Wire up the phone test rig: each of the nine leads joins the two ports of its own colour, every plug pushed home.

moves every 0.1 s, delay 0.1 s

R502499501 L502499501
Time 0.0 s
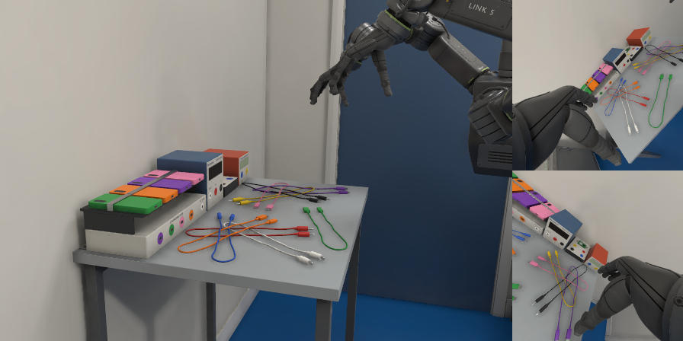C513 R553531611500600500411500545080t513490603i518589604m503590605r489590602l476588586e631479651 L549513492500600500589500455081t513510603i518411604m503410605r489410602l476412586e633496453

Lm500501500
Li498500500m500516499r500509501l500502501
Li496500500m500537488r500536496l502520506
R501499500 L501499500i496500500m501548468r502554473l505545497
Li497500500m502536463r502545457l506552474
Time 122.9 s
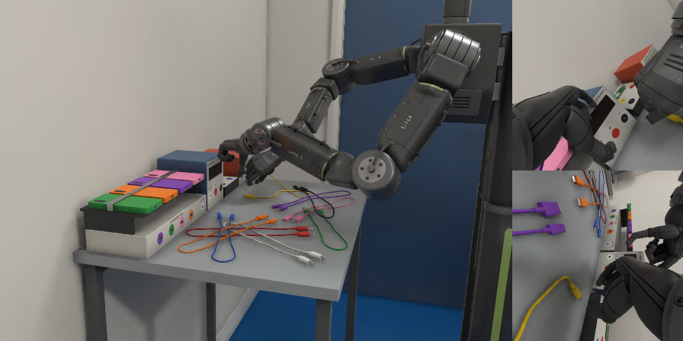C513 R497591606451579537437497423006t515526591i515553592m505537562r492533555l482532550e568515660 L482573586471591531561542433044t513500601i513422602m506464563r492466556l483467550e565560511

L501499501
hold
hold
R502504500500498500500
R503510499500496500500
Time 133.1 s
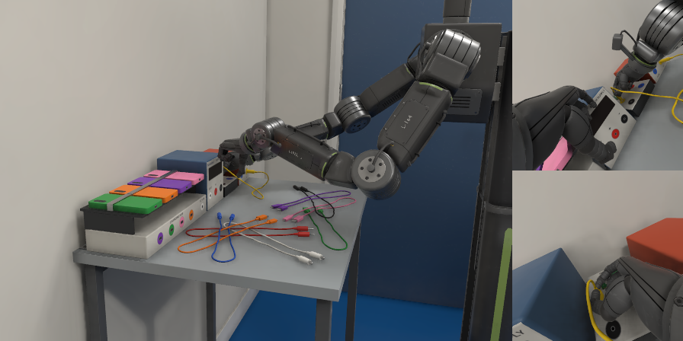C513 R464586619435546440434506575000t515531590i516546592m505537555r491536549l482535544e578544645 L482573586471591531561543433044t513500601i513422602m506464563r492466556l483467550e565560511

R502504500l500500499
R502505499t501506497i501494496m500501499r500500499
R502507498m500501499r500500499l500500499
R501508499
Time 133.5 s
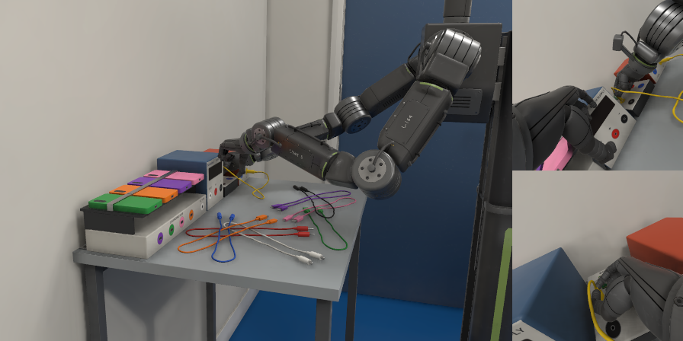C513 R464586619435546440434506575000t514532590i516546591m505538554r491536548l481535544e578544644 L482573586471590531561543433044t513500601i513422602m506464563r492466556l483467550e565559511

R501509500
R502510502
R502511502
R503510502
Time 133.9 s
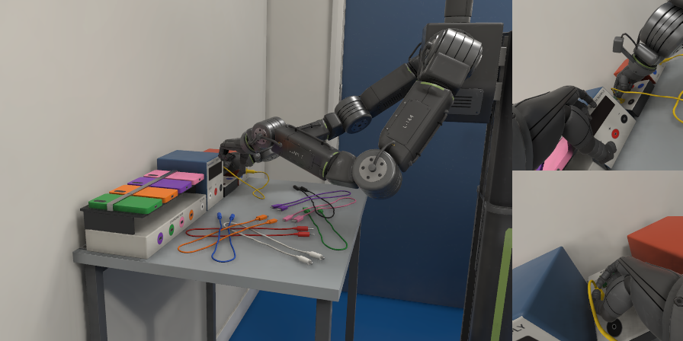C513 R464587618435546439434505575000t515531589i516545590m505538553r491536547l481535543e577544643 L482573586471590531561543433044t513500601i513422602m506464563r492466556l483467550e565559511

hold
hold
R503509501
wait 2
R502507502
R502505503
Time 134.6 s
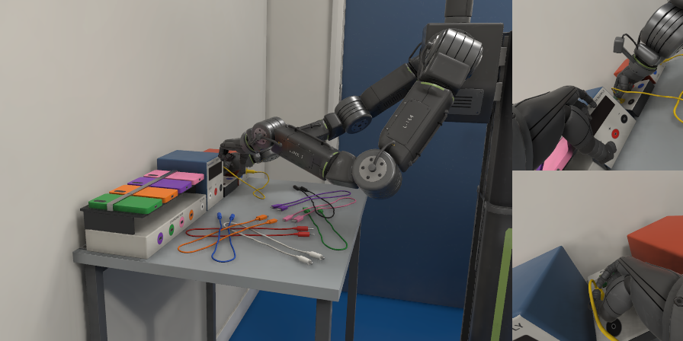C513 R464587619435546439434505575000t515532589i516545590m505538553r491536547l481535543e577544642 L482573586471590531561543433044t513500601i513422602m506464563r492466556l483467550e565559511

R501505502
hold
R501506501
R501507502
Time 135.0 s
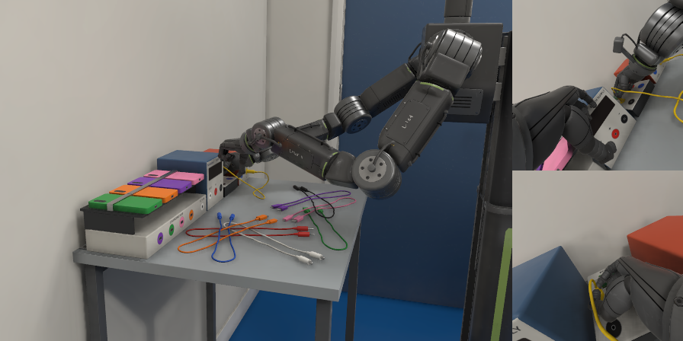C513 R464587619435546440434505575000t515532589i516545590m505538553r491536547l481535543e577544643 L482573586471590531561543433044t513500601i513422602m506464563r492466556l483467550e565559511

R502507503
R503508504
R503505502
R504505501
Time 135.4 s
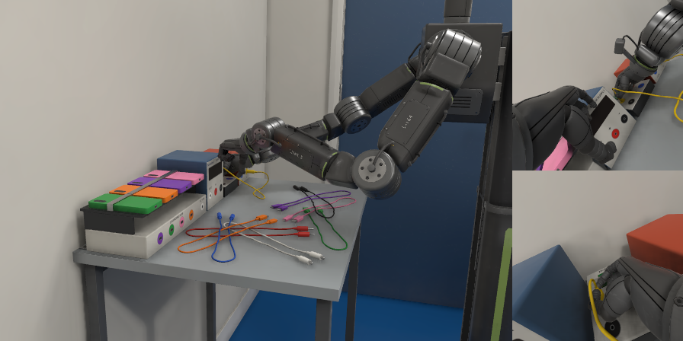C513 R463588619435546440434505575000t515532589i516545591m505538553r491536547l481535543e577544642 L482573586471590531561543433044t513500601i513422602m506464563r492466556l483467550e565559511

R504506500
R503506499
R502506500
hold
R502506501
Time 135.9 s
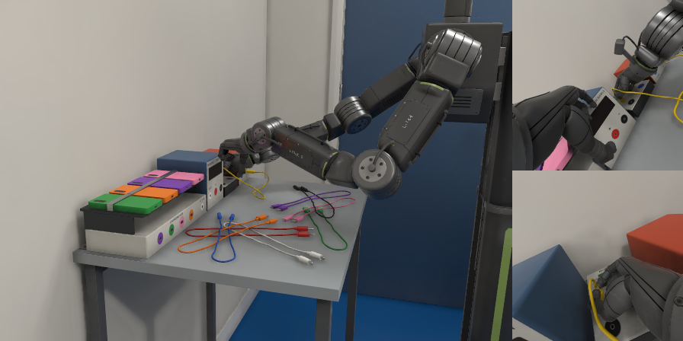C513 R463588619435546440434505575000t515532589i516546590m505538553r491536547l481535543e577544641 L482573586471590531561543433044t513500601i513422602m506464563r492466556l483467550e565559511

hold
R503506502
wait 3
R503504501i501494498 L512491497
R502502501t500503499i500497499m500499502r500500501l501500501 L523483494
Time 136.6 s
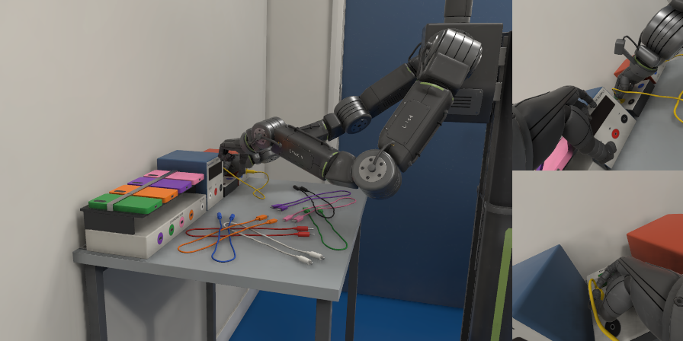C513 R463588619435546440434505575000t515532589i516546590m505538553r491536547l481535543e577544642 L483573586471590531561543433044t513500601i513422602m506464563r492466556l483467550e565560511

R502500500t499498501i499503501m500500505r500498503l501499502 L529479492
R501498500t499495501i498507501m500499508r500498507l501498506 L528480492
R501497500t500494501i499507501 L520486494
R502496502t500495501i499507501e499498506 L511492497
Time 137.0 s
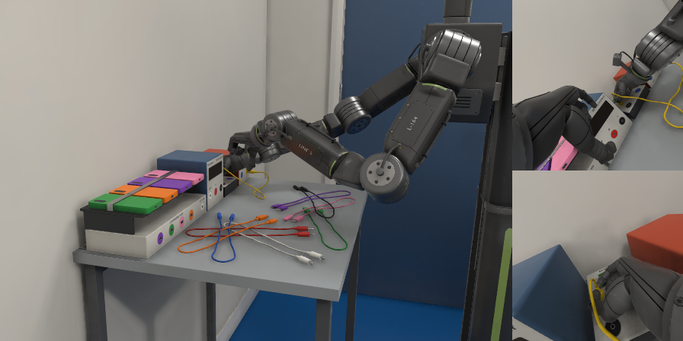C513 R463588619435547440434506575001t514529590i515549591m506537559r492534552l482533547e577544642 L491567584471590531561543434044t513500601i513422602m506464563r492466556l483467550e570561506

R507491505t500498501i500503501m500500502r500500502e504499517
R513485509i500501500l500500501e509501529
R522479509i500499500r500500501e517504539
R531475506e523505543
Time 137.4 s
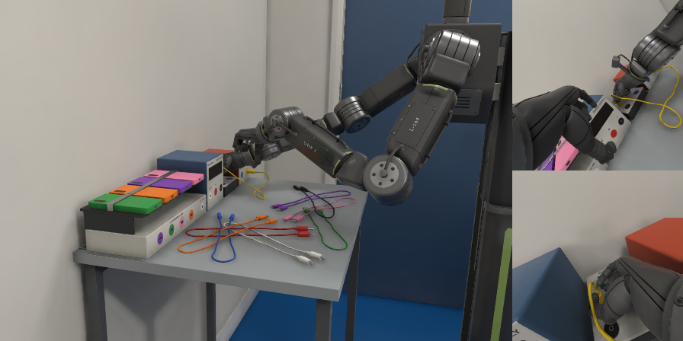C513 R466584621435547440435506575007t514526591i515554592m506537562r492534555l482533550e580544651 L492566583471591531561543433044t513500601i513422602m506464563r492466556l483467550e570561506

R542470499e528506544
R552467492e532506542
R558465486e532506537
R559465483e530505531
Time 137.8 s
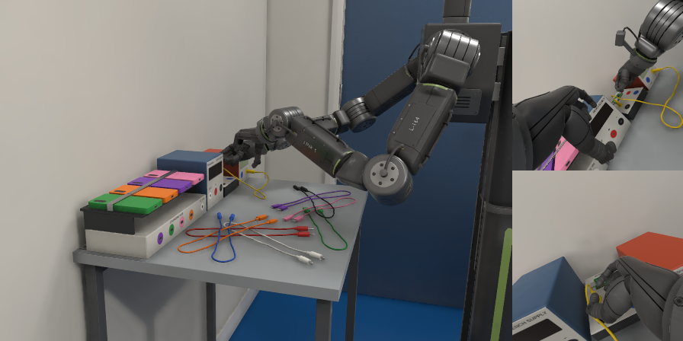C513 R482573619435547440435506576006t514526591i515553592m506537562r492534555l482533550e590547665 L492566583471591531561542433044t513500601i513422602m506464563r492466556l483467550e570561506

R554468484e525504524
R546472486e519502517
R534480489
R523486493
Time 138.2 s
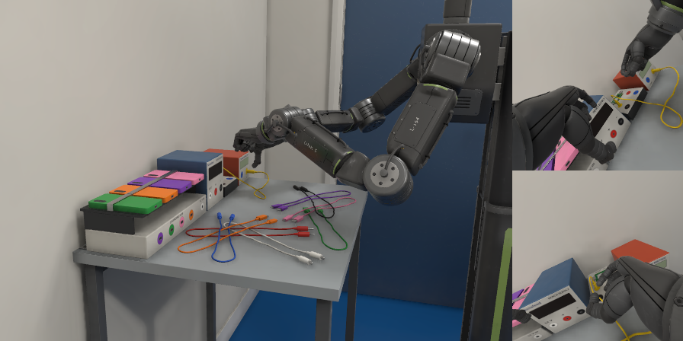C513 R498564614435547440435506575006t514526591i515553592m506537562r492534555l482533550e598548672 L492566583471591531561543433044t513500601i513422602m506464563r492466556l483467550e570561506

R512492496
R506496498
hold
hold
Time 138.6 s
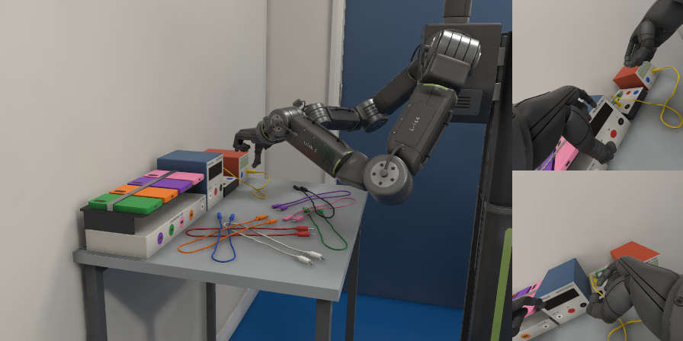C513 R500562614435546440434506575006t514526591i515553592m506537562r492534555l482533550e599548673 L492566583471591531561542433044t513500601i513422602m506464563r492466556l483467550e570561506

hold
B500504500
B500514500
B500528500
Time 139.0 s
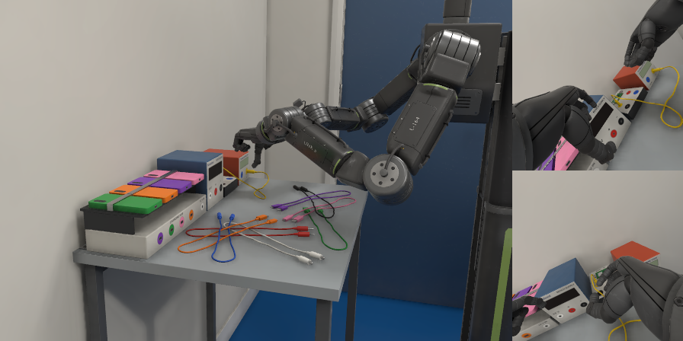C513 R500562612435546439434506575006t514526591i515553592m506537562r492534555l482533550e599548671 L492566582471591531561542433044t513500601i513422602m506464563r492466556l483467550e569561503

B501542501
R499499493 B501551501
B501554501
B501551500
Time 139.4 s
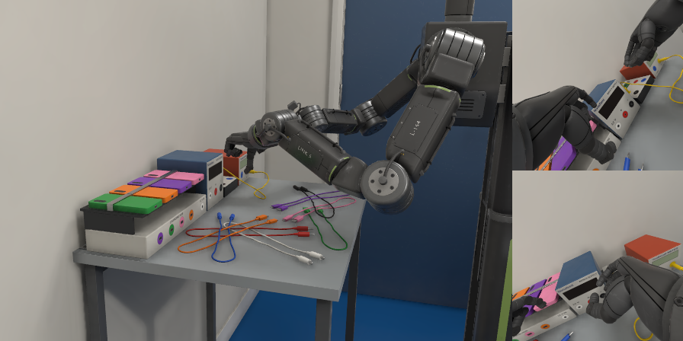C513 R493562591435547440434506575006t514526591i515553592m506537562r492534555l482533550e592548651 L485566560471591531562543434044t513500601i513422602m506464563r492466556l483467550e563561483

B501544500
B500533501
B500519501
hold
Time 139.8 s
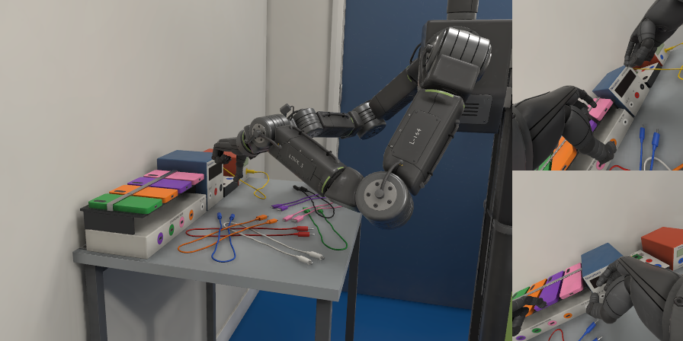C513 R489562576435547440434506575006t514526591i515553592m506537562r492534555l482533550e588548637 L481566545471590531562543434044t513500601i513422602m506464563r492466556l483467550e559561469

hold
hold
hold
hold
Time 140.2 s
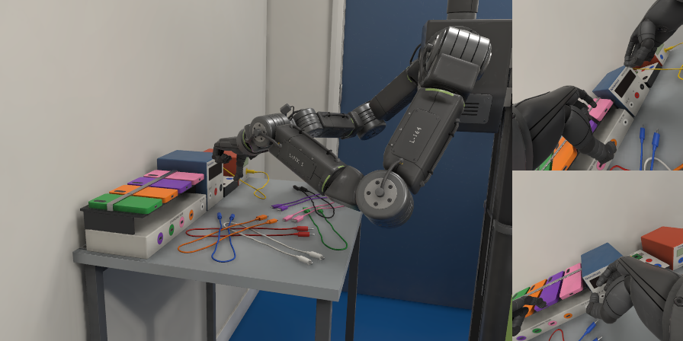C513 R489562578435546439434506575006t514526591i515553592m506537562r492534555l482533550e587548637 L481566548471591531562542434044t513500601i513422602m506464563r492466556l483467550e559561469

hold
hold
hold
L499503495499501499500t500498498i500502497
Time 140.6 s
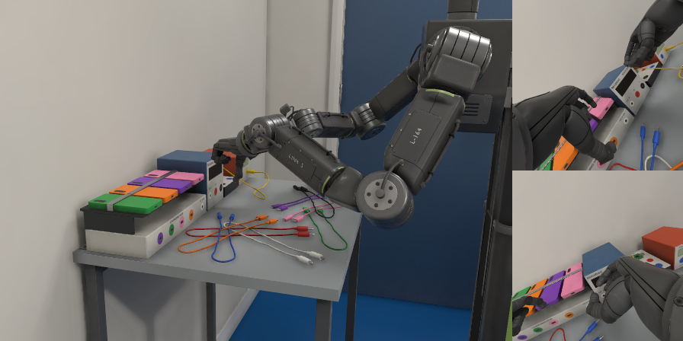C513 R489562577435546439434506575006t514526591i515553592m506537562r492534555l482533550e587548637 L481566547471591531562542434044t513500601i513422602m506464563r492466556l483467550e559561469

L496508486497502498500t500493492i500508491
L489518472494504496500t500488490i500512490
L484527459491506493500t500489492i500511493
L480534448489508491500t501490496i501510498
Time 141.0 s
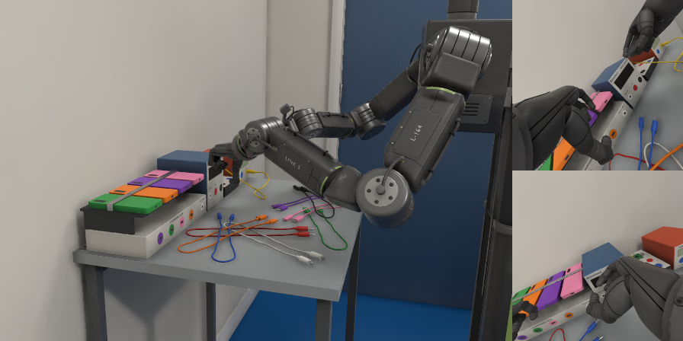C513 R489562577435546439434506575006t514526591i515553592m506537562r492534555l482533550e587548637 L478571539476593527560536429028t513489592i513434592m506464563r492466556l483467550e557558464

L477538441487509490500t501490499i501510500
L476540438486509490500t501493500i500501500
L476539438486509491500t500498499i500502499m500500498r500500498l500500499
L479535444488508491500t500502500i501504500m499500500r500501500l500500501
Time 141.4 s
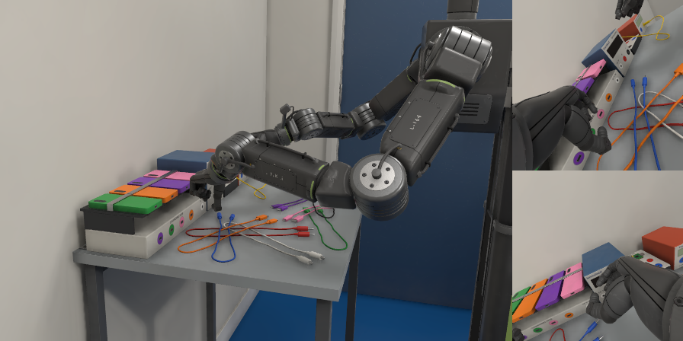C513 R489562577435546440434506575006t514526591i515553592m506537562r492534555l482533550e587548637 L470585519489598514555517419016t514480591i514440592m506464562r492466555l483467550e551550457

L482530452490507493500t500501500i501505500
L487522465492505495500t500497500m500500501r500500501l500500501
L492515477494503496500t501496500i500502500
L497508488496502498500t501495500
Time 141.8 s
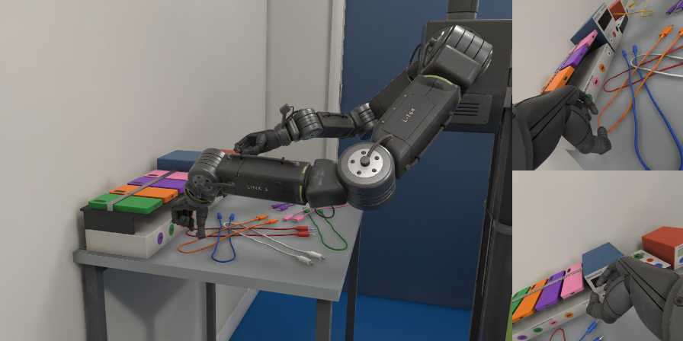C513 R489562577435546440434506575006t514526591i515553592m506537562r492534555l482533550e587548637 L465594505498600505550505414013t514479591i515445592m505464563r492466556l482467550e546546459

Lt500499499i500502499m500500499r500500499l500500499
Lt500497498i501505498m500500498r500500498l500500498
Lt500501500i500501500m499500500r499500500l500500499
Lt500498500i500502500m500500499r499500500
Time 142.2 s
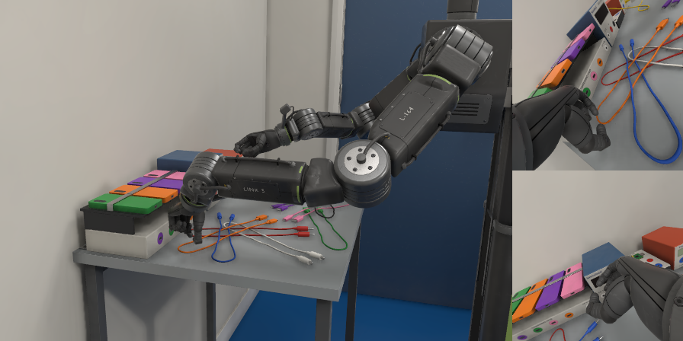C513 R489562577435546439434506575006t514526591i515553592m506537562r492534555l482533550e587548637 L465595503498600503550504413009t514477590i515447591m505464562r491466555l482467549e545546459

Lt500500501i499497501m500500501r500500501l500500501
hold
hold
L499506503
L498514506
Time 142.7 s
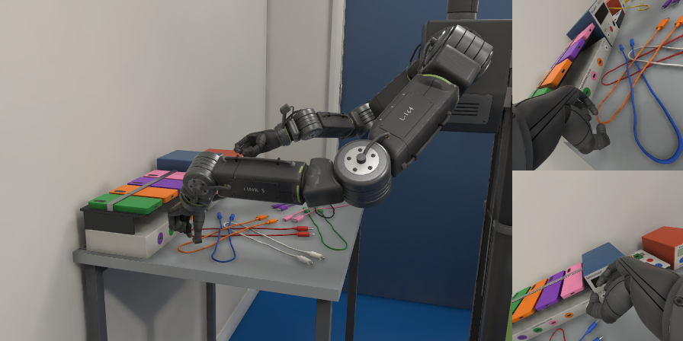C513 R489562577435546440434506575006t514526591i515553592m506537562r492534555l482533550e587548637 L464596504498600503550503413009t514476590i515445591m505464562r492466555l482467550e545546459

L498519507
L499520506
L500516503
L501512502
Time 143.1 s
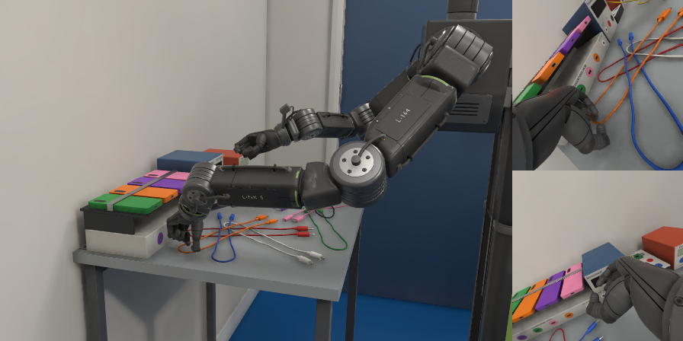C513 R489562577435546439434506575006t514526591i515553592m506537562r492534555l482533550e587548637 L463602505498600503550504413009t514476590i514445591m505464562r492466555l482467550e544547463

hold
hold
hold
Lt500497500i500503500
Lt500495500i500505500
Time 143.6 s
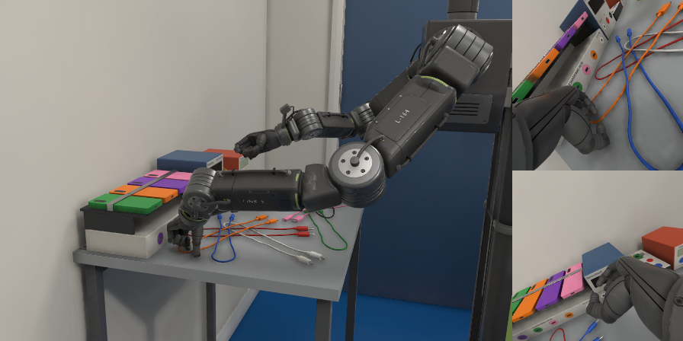C513 R489562577435546439434506575006t514526591i515553592m506537562r492534555l482533550e587548637 L463603505498600503550504413009t514476590i515445591m505464562r492466555l482467550e544548464

hold
Li500505500
Li500505500
hold
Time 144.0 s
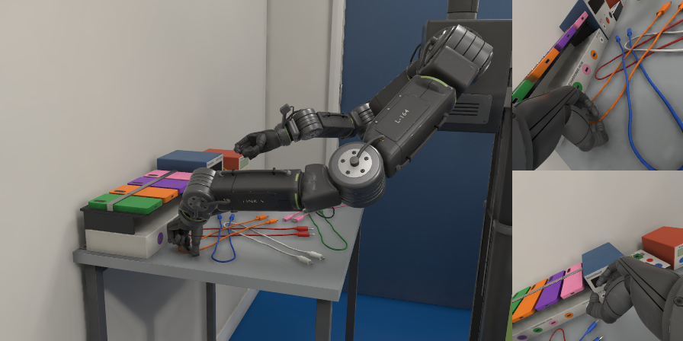C513 R489562577435546439434506575006t514526591i515553592m506537562r492534555l482533550e587548637 L463603506498600503550504413001t514471590i515451591m505464562r492466555l482467550e544548464

Lt500498500i500504500
Lt500497500i500504500
Li500504500
Lt500496500
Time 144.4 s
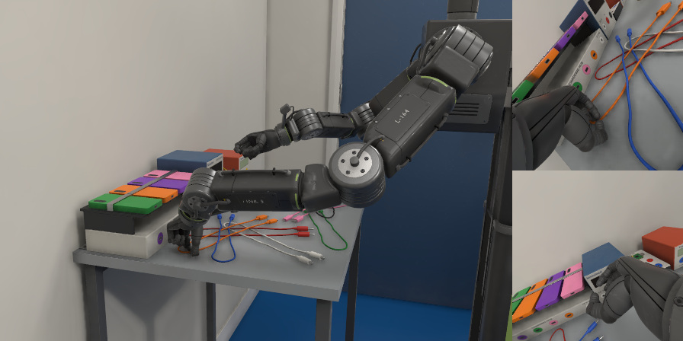C513 R489562577435546439434506575006t514526591i515553592m506537562r492534555l482533550e587548637 L463603506498600503550504413000t514469590i516455591m505464562r492466555l482467550e544548464

Li500504500
Lt500496500
Lt500496500i501504499
L501501500t500499500i500501500
Lt501497498i501503498r500500499
Lt501495497i501505497m500500497r500500497l501500498
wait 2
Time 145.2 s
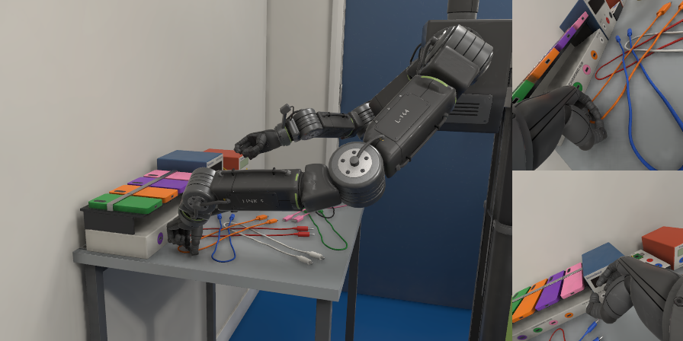C513 R489562577435546439434506575006t514526591i515553592m506537562r492534555l482533550e587548637 L463603506498600503550504413000t515468591i516456592m505464559r492466553l483467548e544548464

Lm500500497r500500498l500500498
L502499500r500500498l500500498
L501497499m500500497r500500498
L501493497m500500497r500500498l500500498
L501484490
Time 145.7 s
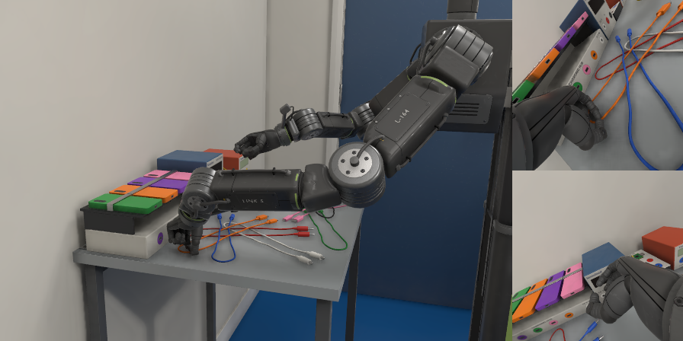C513 R489562577435546439434506575006t514526591i515553592m506537562r492534555l482533550e587548637 L463602505498600503550503413000t515468591i516457592m505464555r492466550l482467546e544547464

L501475483m500499498r500499498l500499498
L501471480
L500473481
L500479485r499499499l500499499
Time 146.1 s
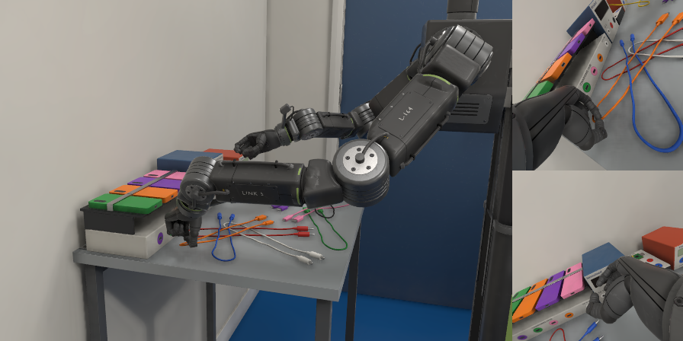C513 R489562577435546439434506575006t514526591i515553592m506537562r492534555l482533550e587548637 L463595499498600503550503413000t515468591i516457592m505463554r492466549l482466544e545545458

L500485490
hold
Lr500499500
hold
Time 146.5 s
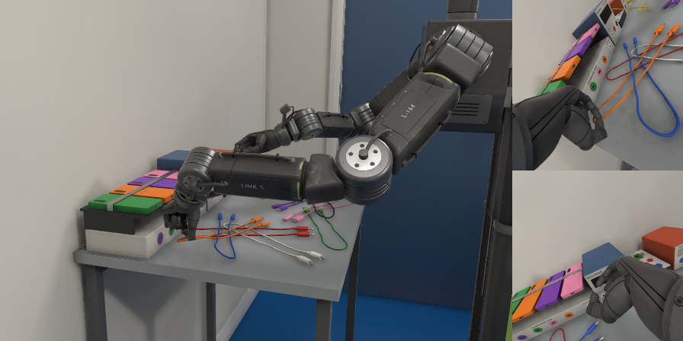C513 R489562577435546439434506575006t514526591i515553592m506537562r492534555l482533550e587548637 L463591497498600503550504413000t515468591i516457592m505463554r491465548l482465543e545543457

hold
hold
hold
hold
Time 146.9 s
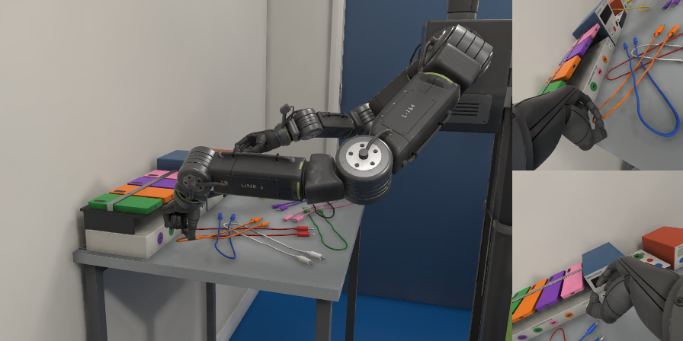C513 R489562577435546439434506575006t514526591i515553592m506537562r492534555l482533550e587548637 L463591497498600503550504413000t515468591i516457592m505463554r491464548l482465543e545543457

L501494498501500500500
L501487494502500501500
L501476487504500503500
L502465480506500504500
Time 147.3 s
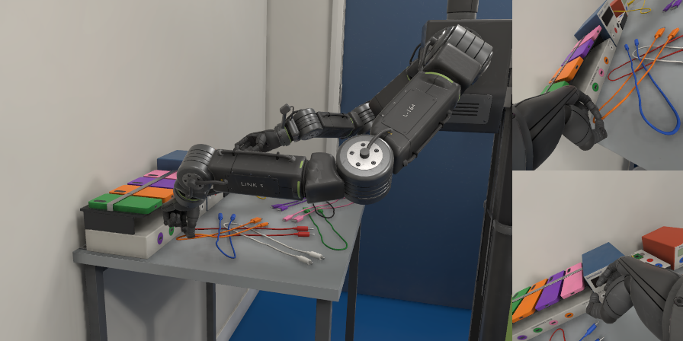C513 R489562577435546439434506575006t514526591i515553592m506537562r492534555l482533550e587548637 L463588495497600505550506413000t515468591i516457592m505463554r491464548l482465543e546543455

L501456474508499505500
L502451472509500505500
L502448473509500505500
L502446475509500505500
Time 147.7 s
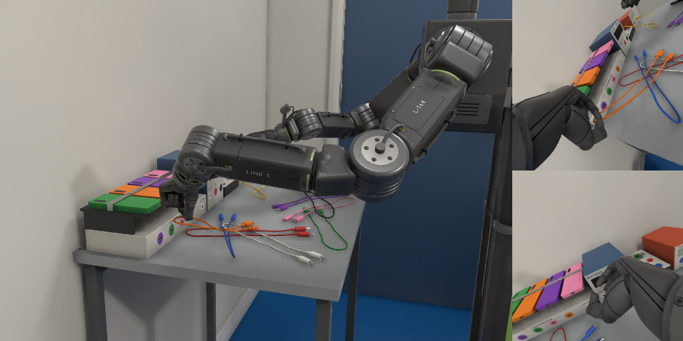C513 R489562577435546439434506575006t514526591i515553592m506537562r492534555l482533550e587548637 L463572486491599515549517415000t515468591i516457592m505463554r491464548l482465543e549539447

L504444483509500505500
L507442492510500505500e506484482
L511440505510500506500e507482481
L513438515510500506500e506483483
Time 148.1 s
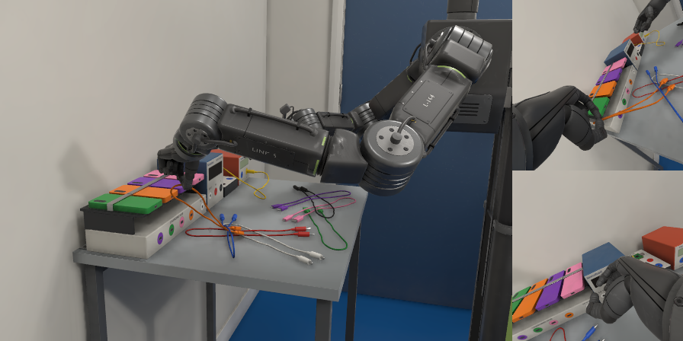C513 R489562577435546439434506575006t514526591i515553592m506537562r492534555l482533550e587548637 L464551483484595526548531418000t515468591i516457592m505463554r491464548l482465543e551533440

L515436522510500506500
L516436525510501505500
L516435527510501505500
L515435528509501505500
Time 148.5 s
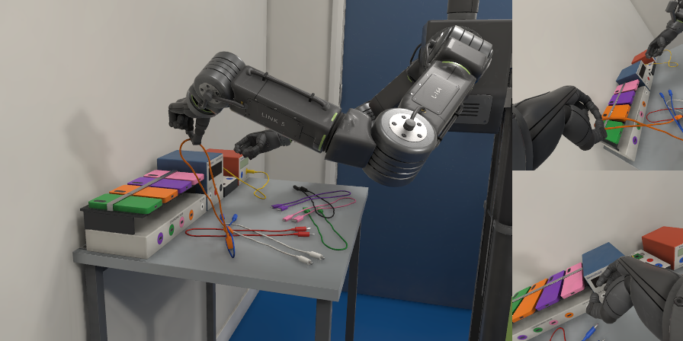C513 R489562577435546439434506575006t514526591i515553592m506537562r492534555l482533550e587548637 L469529492479591537545542422000t515468591i516457592m505463554r491464548l482465543e552529437

L513435528509500505500
L512435529508500504500
L510435529507500504500
L509436529507500504500
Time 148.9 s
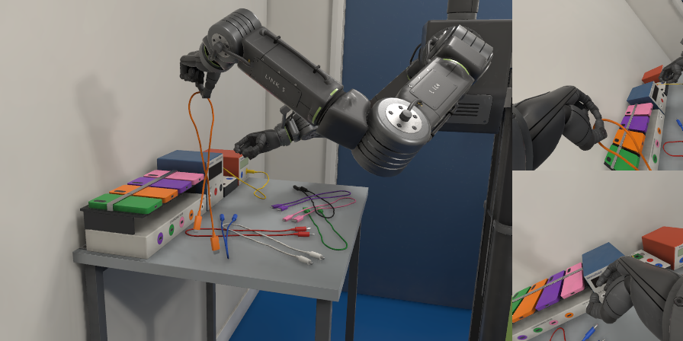C513 R489562577435546440434506575006t514526591i515553592m506537562r492534555l482533550e587548637 L472507501474586544543551426000t515468591i516457592m505463554r491464548l482465543e547524438

L508442527506500503500
L507450523505500503500
L506463517504500502500
L504475512503500502500
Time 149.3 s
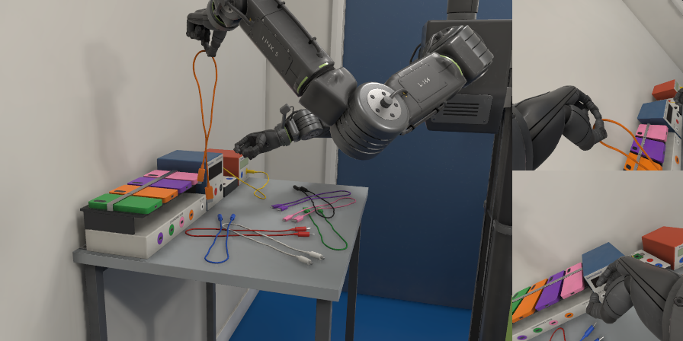C513 R489562577435546440434506575006t514526591i515553592m506537562r492534555l482533550e587548637 L473493508472583548542556428000t515468591i516457592m505463554r491464548l482465543e541519442

L503486506
L502493503
hold
hold
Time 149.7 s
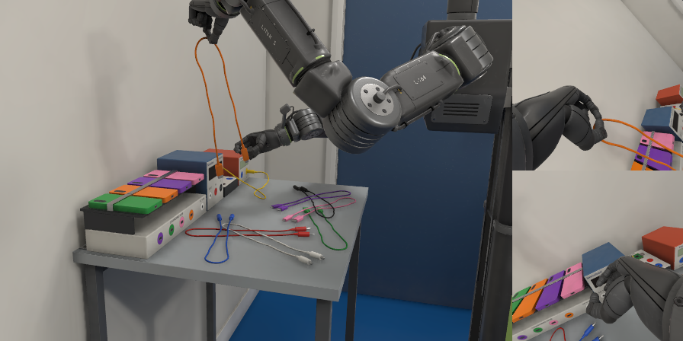C513 R489562577435546439434506575006t514526591i515553592m506537562r492534555l482533550e587548637 L474489510471582549541557429000t515468591i516457592m505463554r491464548l482465543e539518443

hold
hold
hold
hold
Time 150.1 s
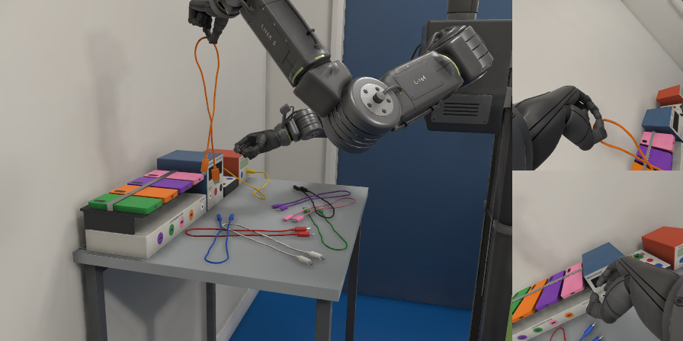C513 R489562577435546440434506575006t514526591i515553592m506537562r492534555l482533550e587548637 L474489510471582549541557429000t515468591i516457592m505463554r491464548l482465543e539518443

hold
hold
hold
hold
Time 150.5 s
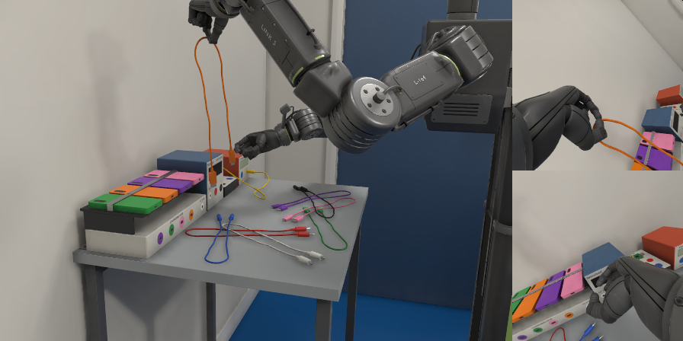C513 R489562577435546440434506575006t514526591i515553592m506537562r492534555l482533550e587548637 L474489510471582549541557429000t515468591i516457592m505463554r491464548l482465543e539518443

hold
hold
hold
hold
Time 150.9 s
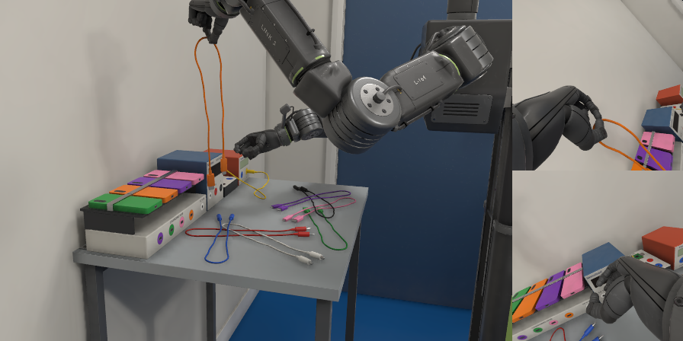C513 R489562577435546440434506575006t514526591i515553592m506537562r492534555l482533550e587548637 L474489510471582549541557429000t515468591i516457592m505463554r491464548l482465543e539518443

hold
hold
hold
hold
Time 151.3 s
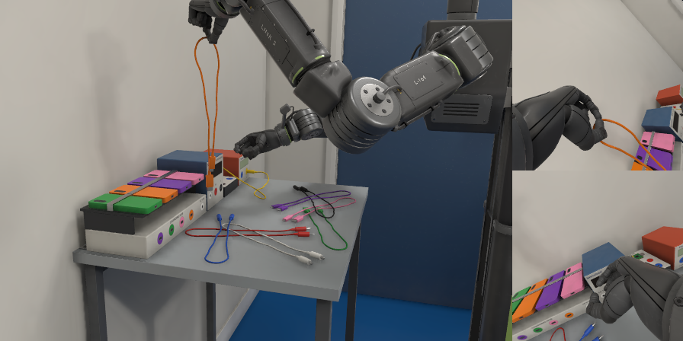C513 R489562577435546440434506575006t514526591i515553592m506537562r492534555l482533550e587548637 L474489510471582549541557429000t515468591i516457592m505463554r491464548l482465543e539518443

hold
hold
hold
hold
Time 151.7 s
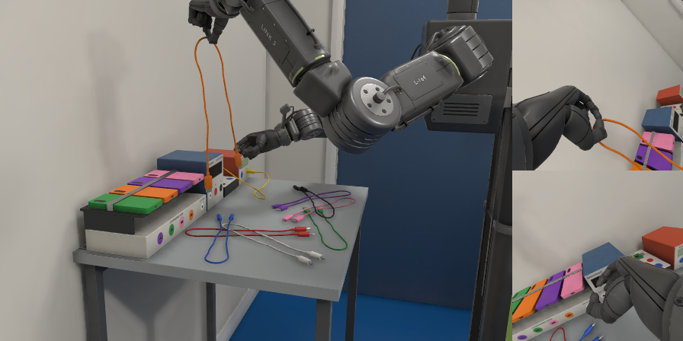C513 R489562577435546440434506575006t514526591i515553592m506537562r492534555l482533550e587548637 L474489510471582549541557429000t515468591i516457592m505463554r491464548l482465543e539518443

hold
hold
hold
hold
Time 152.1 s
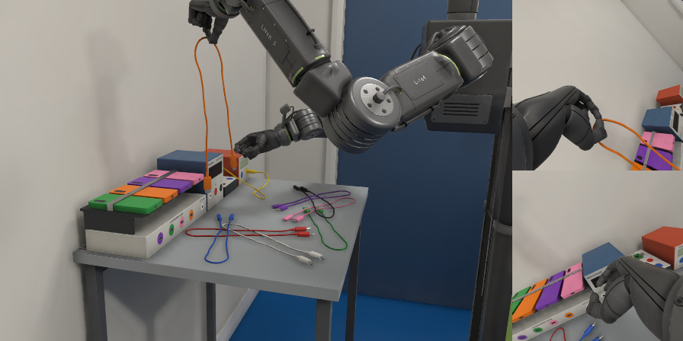C513 R489562577435546440434506575006t514526591i515553592m506537562r492534555l482533550e587548637 L474489510471582549541557429000t515468591i516457592m505463554r491464548l482465543e539518443

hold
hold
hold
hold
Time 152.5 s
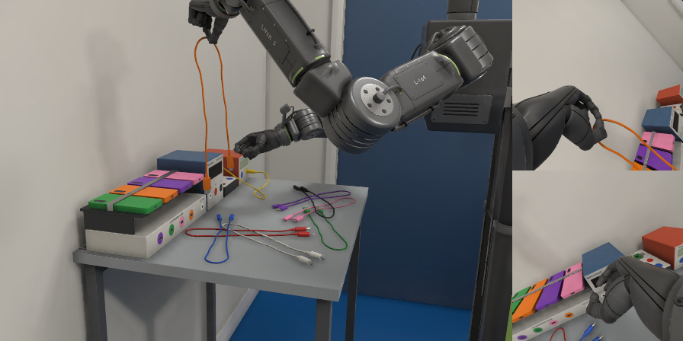C513 R489562577435546440434506575006t514526591i515553592m506537562r492534555l482533550e587548637 L474489510471582549541557429000t515468591i516457592m505463554r491464548l482465543e539518443

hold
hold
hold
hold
